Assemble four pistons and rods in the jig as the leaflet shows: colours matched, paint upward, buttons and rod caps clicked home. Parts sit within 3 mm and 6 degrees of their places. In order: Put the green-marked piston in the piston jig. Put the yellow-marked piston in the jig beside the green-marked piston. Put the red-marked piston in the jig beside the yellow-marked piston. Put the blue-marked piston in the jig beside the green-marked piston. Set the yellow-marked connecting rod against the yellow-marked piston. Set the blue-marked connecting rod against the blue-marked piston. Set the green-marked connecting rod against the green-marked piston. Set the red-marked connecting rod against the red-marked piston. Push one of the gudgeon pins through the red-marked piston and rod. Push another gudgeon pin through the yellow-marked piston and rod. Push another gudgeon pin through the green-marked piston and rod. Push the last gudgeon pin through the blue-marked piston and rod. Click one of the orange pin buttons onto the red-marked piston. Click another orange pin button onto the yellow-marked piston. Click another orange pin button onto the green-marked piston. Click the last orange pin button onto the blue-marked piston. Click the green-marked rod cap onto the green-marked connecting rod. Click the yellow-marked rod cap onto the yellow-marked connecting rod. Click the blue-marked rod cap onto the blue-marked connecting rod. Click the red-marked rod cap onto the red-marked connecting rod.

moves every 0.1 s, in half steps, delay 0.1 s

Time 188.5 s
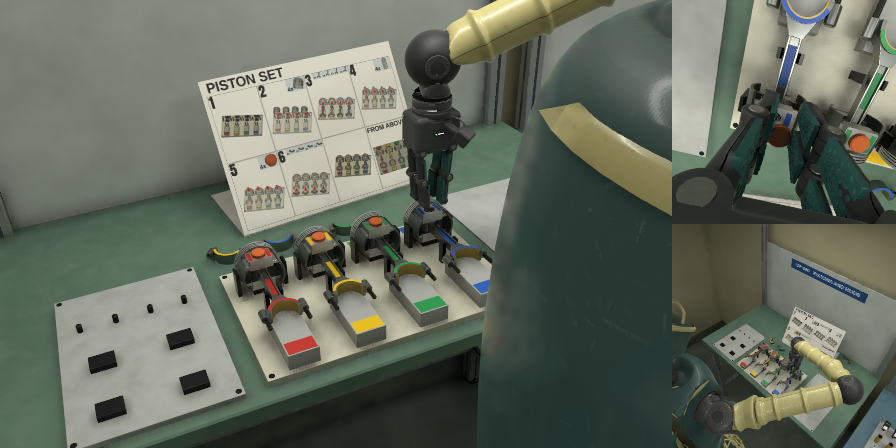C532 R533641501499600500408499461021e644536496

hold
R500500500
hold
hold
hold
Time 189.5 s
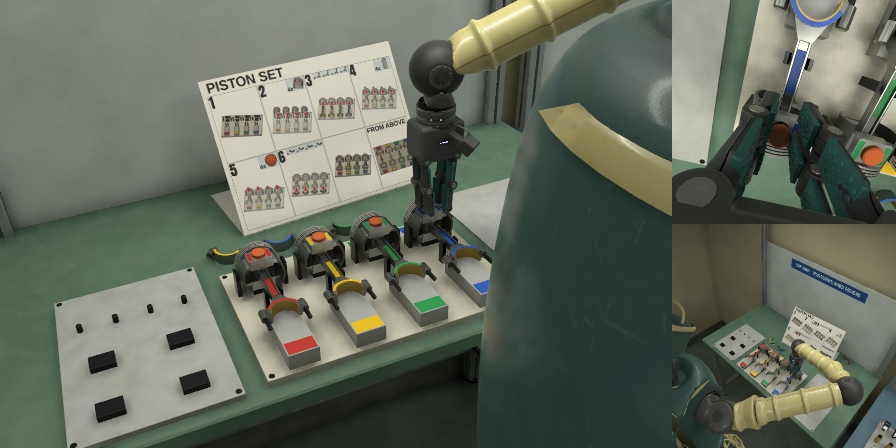C532 R534644501500600500408500461021e644537497

R500516498
R500520500
R500522500
hold
hold
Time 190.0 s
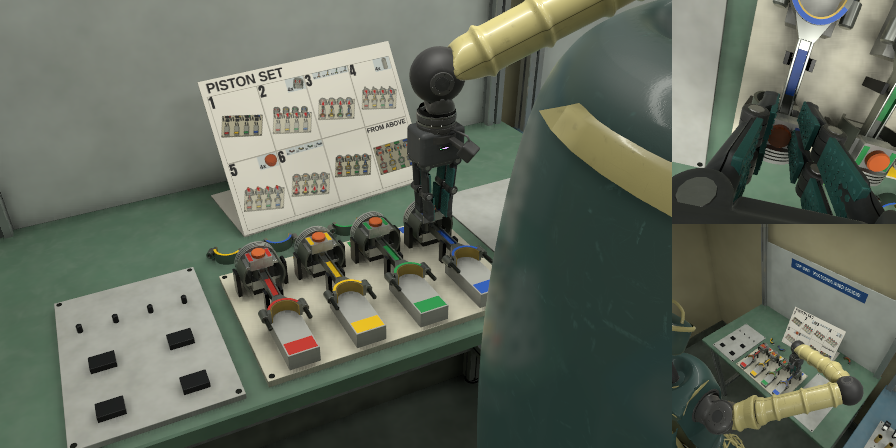C532 R534646501500600501408500461021e643538497

R500506500
R500500500
R500498500e502508501
R500498498500500498513e500506502
Re498500500
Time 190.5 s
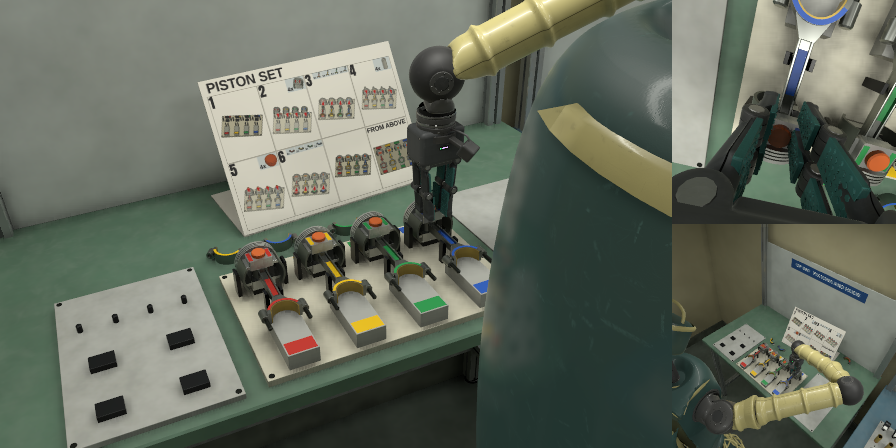C532 R534646501500600500408500461021e643538497

hold
hold
hold
hold
R498486500
R492472502498502500540
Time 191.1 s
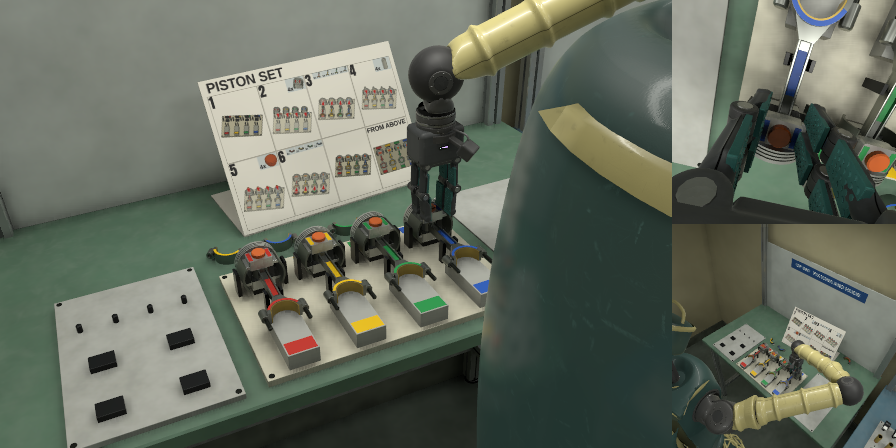C532 R534646501500600500408500461034e643538497

R468466514491502498540
R442470526486502493540
R419484538482504492540e409500522
R409494542480506492519e397516524
R409502542477506491500e390522522
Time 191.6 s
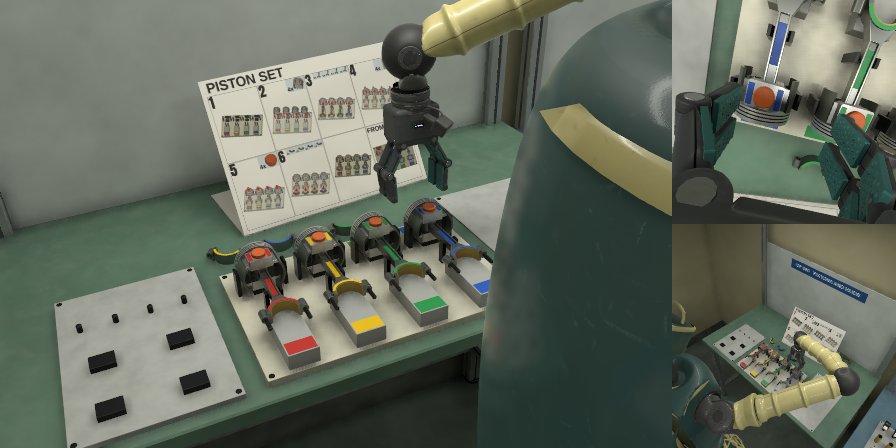C532 R524639507504599491407500463089e631536499

R411506542478504493500e389528518
R411520542480504492500e388538514
R419532538482504494500e396546510
R444554526489504496500e419548507
R472568513496502499500e454546505
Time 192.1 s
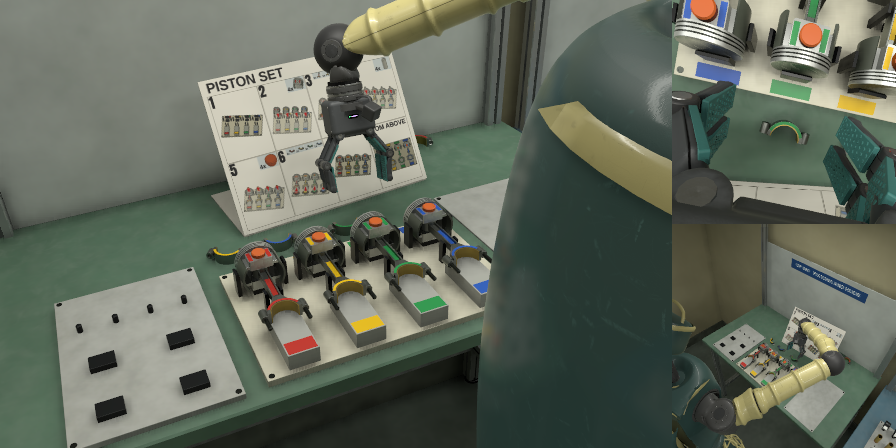C532 R500643518511595470406500467092e602545504

R493558504e481538505
R500536500e497520503
R501518498
R501506498500500500500
hold
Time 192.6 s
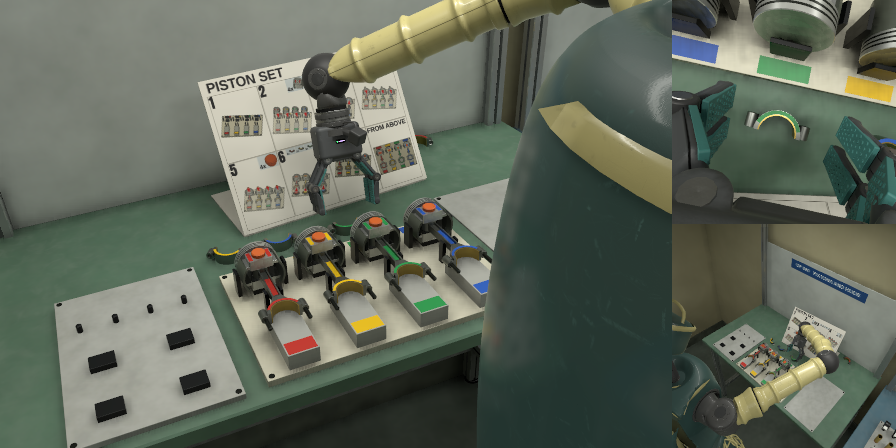C532 R496655520511594468405500468092e595553505

hold
R501512498
R503524495
R504534491502502500500
R504534489
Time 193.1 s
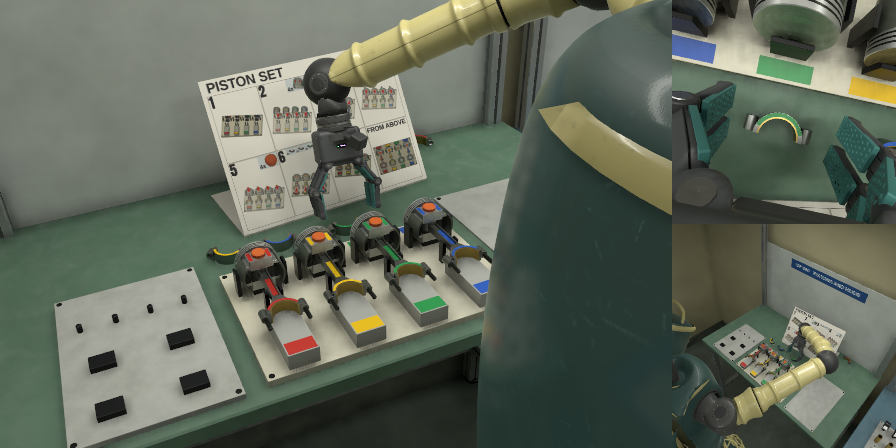C532 R497658519511594467405500468092e595554505

R504528489
R503520493
R501510496
hold
hold
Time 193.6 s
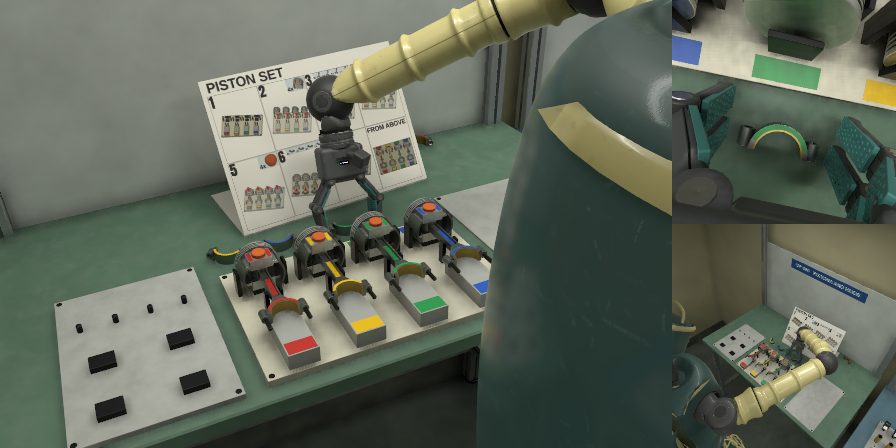C532 R498665518511594468405500469092e594556505

R500498500500500500460
R500500500500500500460
R498500500500500500460
R500500498500500500460
R500500498500500500490
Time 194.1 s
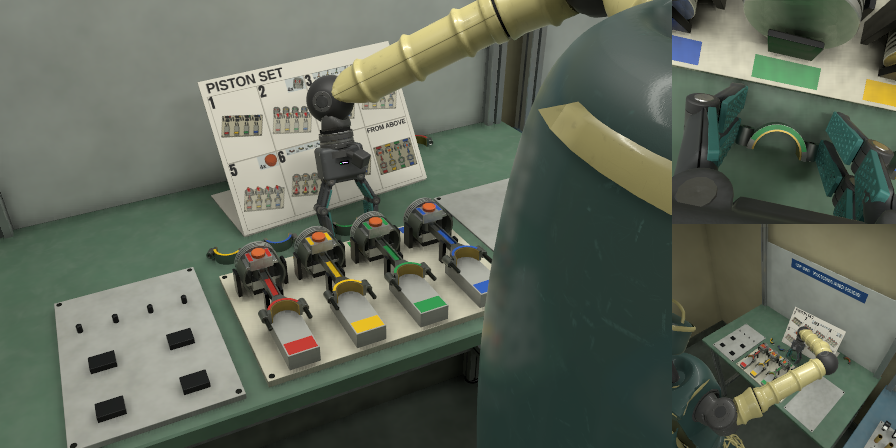C532 R498664518511594468405500469075e594556505

R500500498500500500490
R500500500500500500490
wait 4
R500482498
R500462498e510486500
R498430500
R501410496
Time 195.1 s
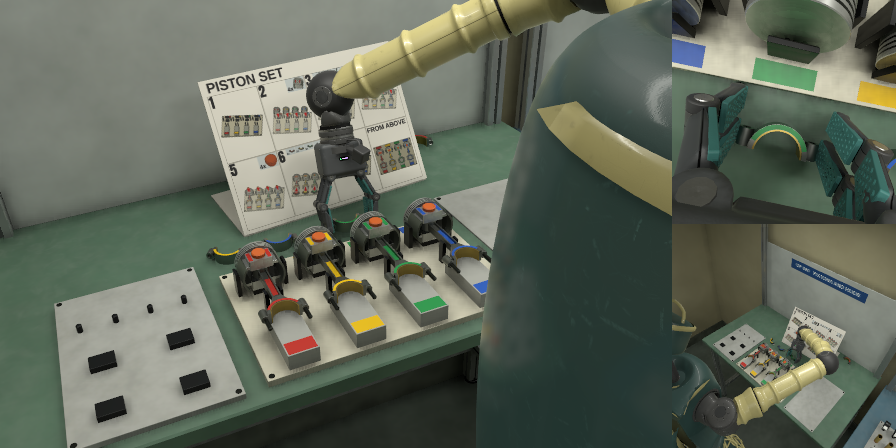C532 R498661517510594468405500469075e595554505

R509404477500498500500
R519416452e542454494
R532442427
R542472408498496499500
R546492399e550480494
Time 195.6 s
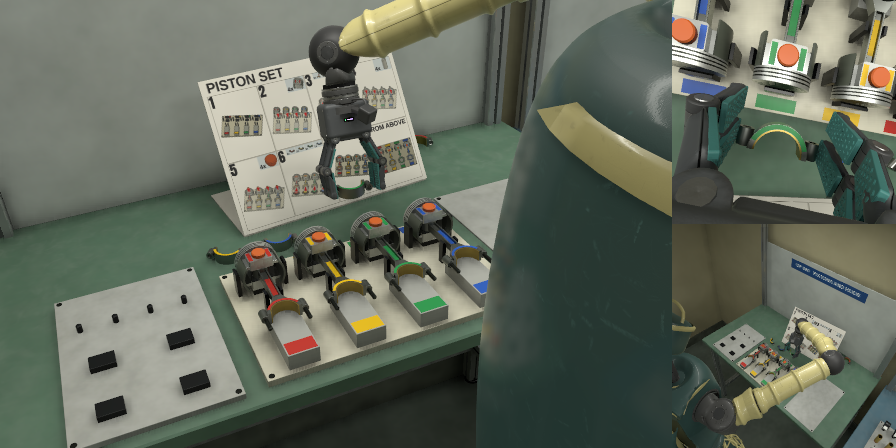C532 R502640508510594469405500468075e605542504

R545498397498496500500e548488495
R547498396498496500500e542488494
R547498394498496499500e538488495
R547500394498496499500e536492496
R545502395e530492495
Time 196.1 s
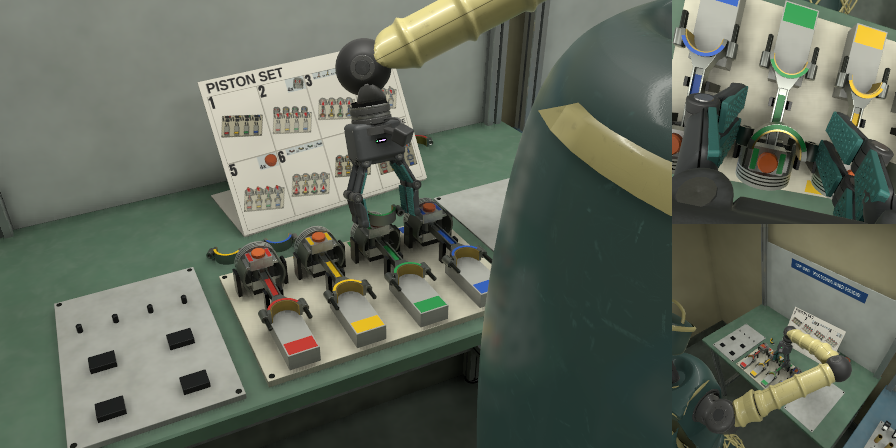C532 R514639481512594469407500464075e617537502

R545506397498496500500e521494495
R543516403e518500498
R534542426e503516503
R522562454500498498500e488526509
R508560480
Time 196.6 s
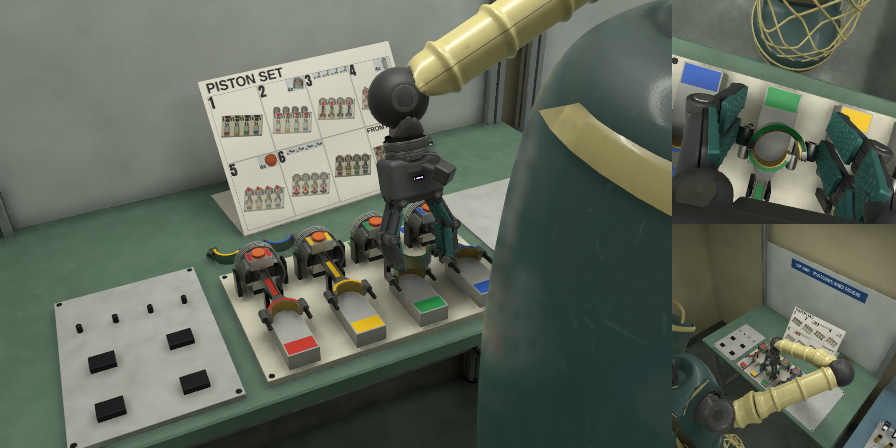C532 R525643456512594469408500462075e623537501

R501544494
R500520498
hold
hold
hold
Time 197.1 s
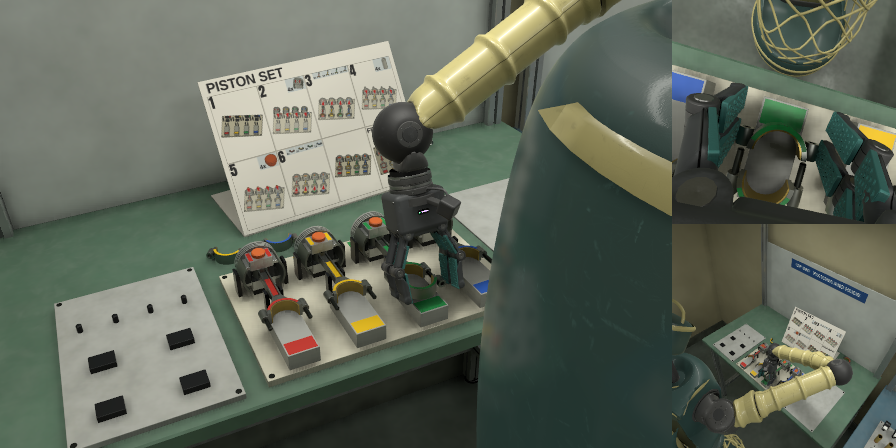C532 R526653453513594469408500461075e619541503

R500500500
R500504500
R499508502
R497508505498500500500
R497504507
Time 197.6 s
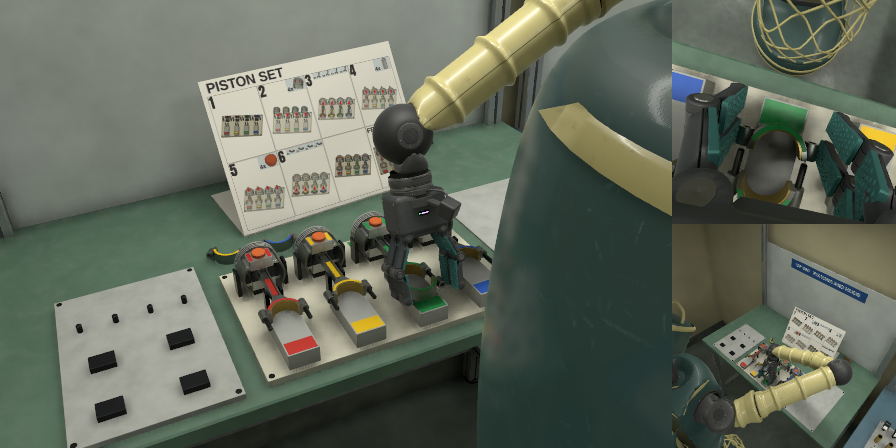C532 R526654453513594469408500461075e619541503

R498500509
R496500509
R494500510
R494500510
R494500510
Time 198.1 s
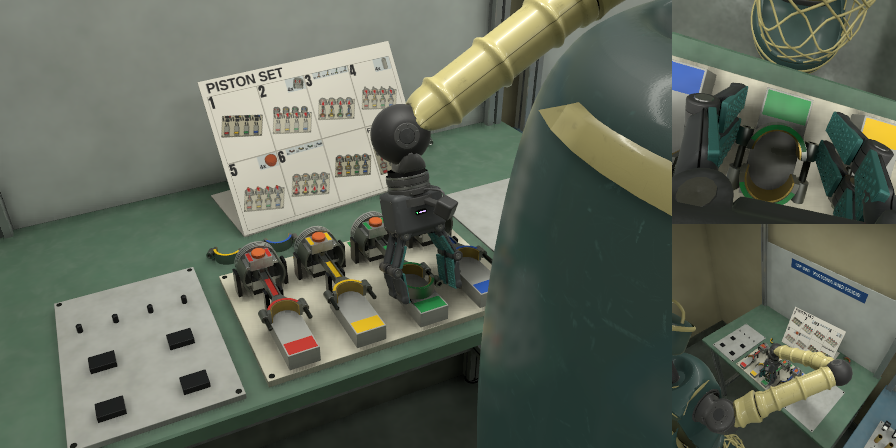C532 R526655456513594468408500461075e619542503

R496500509
R496500509
R495500512
R495500512
R494500510
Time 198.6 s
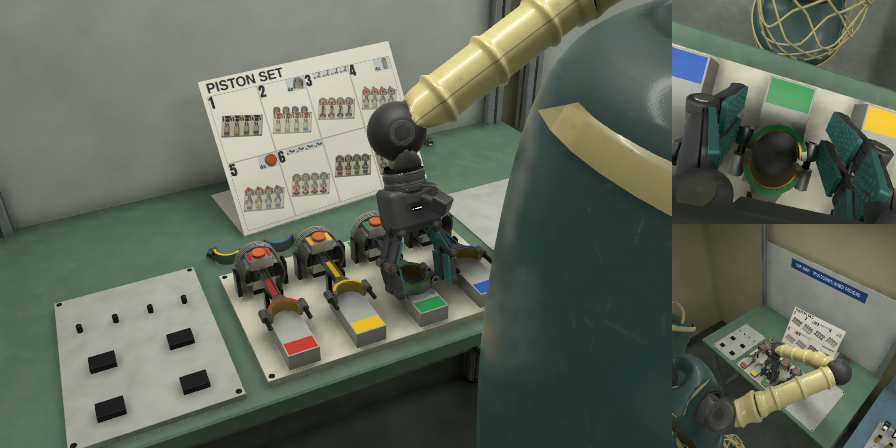C532 R524655459513594468408500461075e618542503

R496500507e502506501
R496500509e502508501
R496500511
R493500514
hold
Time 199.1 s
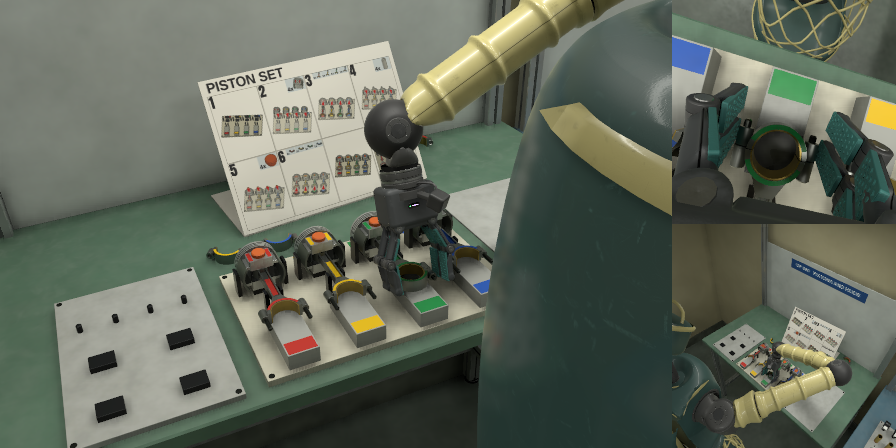C532 R524655460513594467408500461075e618543503

hold
R497500505
R498500500
hold
R498500500502500501513
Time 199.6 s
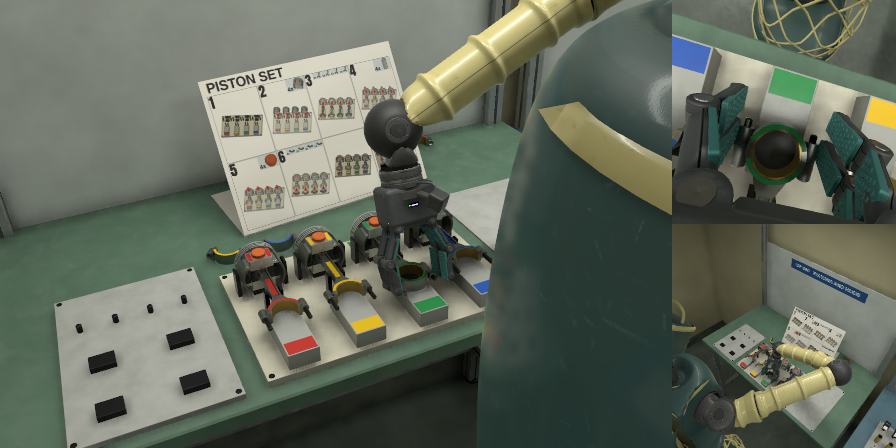C532 R524655460513594468408500461075e618543503

hold
hold
hold
R501500498
hold
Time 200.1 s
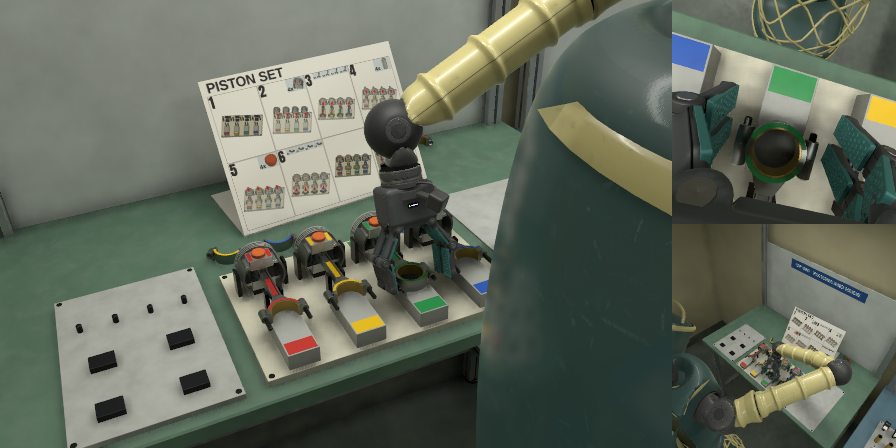C532 R523655461513594468408499461088e618542503

hold
hold
R500484500
R496466501500502500504
R479446507502504500500
R457440516502508500500e486474495
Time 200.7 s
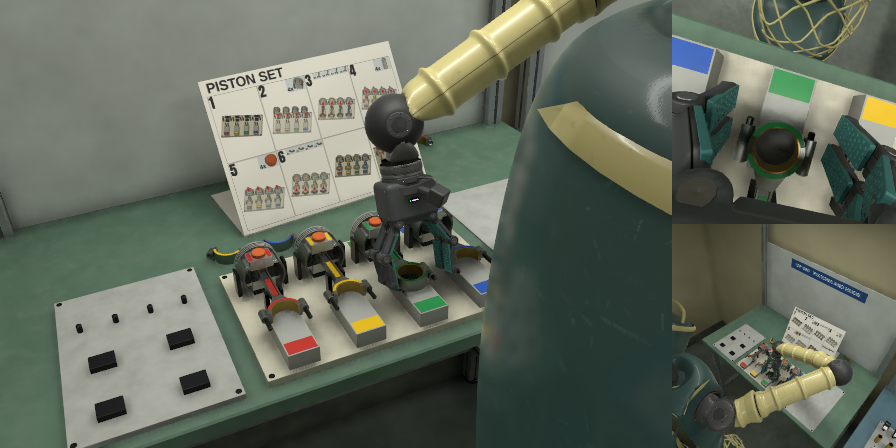C532 R523651461512594468408499462088e619541502

R429454531502514501500e465484498
R411476542504518501500e443492501
R403492543504520501500e429496503
R401498544504522501500e426500501
R401500544507522503500e426502499
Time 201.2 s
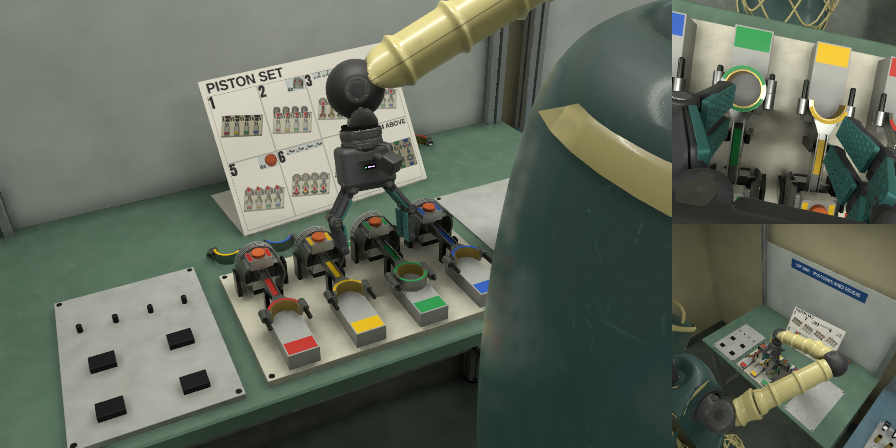C532 R505642469508595470403500474092e608536502

R401502544507520503500e425506497
R401500544507520503500e422504494
R400500546507522503500e424504491
R402500546506522501500e423508489
R403502543506522501500e423510487
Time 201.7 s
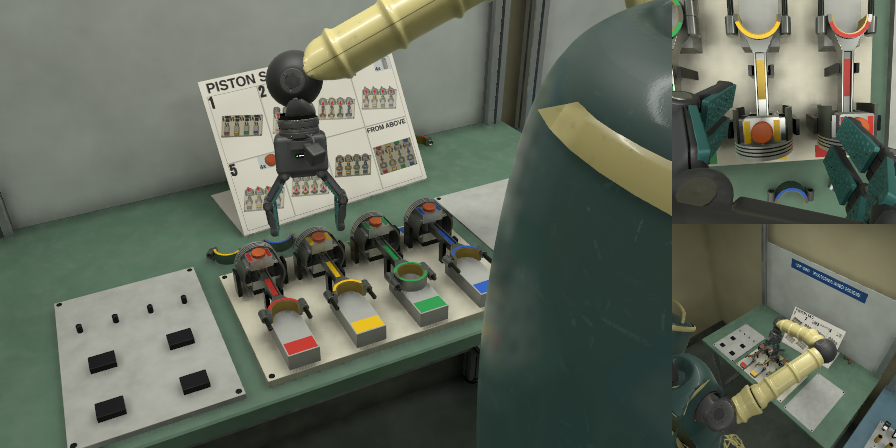C532 R478641482502596473400500494092e587537501

R401502544507522503500e418512484
R402502546507520503500e420514482
R403510543506520501500e415522479
R407522543506520501500e419530478
R430544533506516501500e434538483
